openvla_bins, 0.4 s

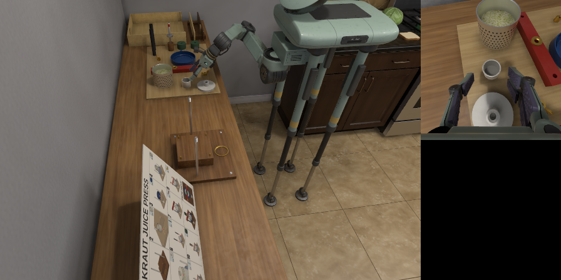R -94 -354 1491, -62 50 60, 10 -71 70, 68. Base. Camera 907, 1 -70 -71

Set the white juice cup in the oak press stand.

115 138 141 128 129 129 145 128 128 128
